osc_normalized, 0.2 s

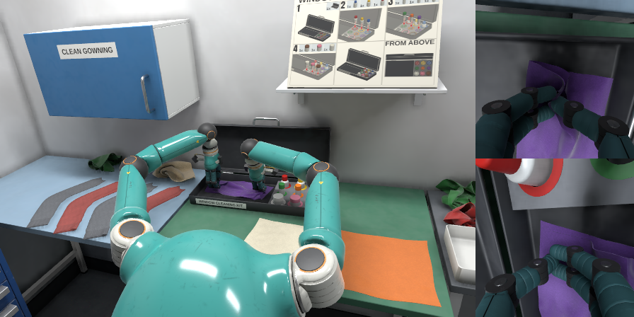R 682 52 22, 47 1 -88, -88 1 -47, 0, tips 0 -4 144, 12 3 146, -12 2 146. L 644 231 31, 9 -1 -100, 100 -1 9, 0, tips 0 5 142, 12 -7 144, -12 -7 145. Base. Camera -465 -302 698, 85 33 -42, 33 -94 -8

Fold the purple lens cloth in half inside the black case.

[0.000, 0.000, 0.000, 0.000, 0.000, 0.000, 1.00, 0.000, 0.000, 0.000, 0.000, 0.000, 0.000, 0.000, 0.000, 0.000, -0.009, 0.003, -0.034, 0.000, 0.000, 0.000, 1.00, 0.000, 0.000, 0.000, 0.000, 0.000, 0.000, 0.000, 0.000, 0.000, 0.000, 0.000, 0.000]
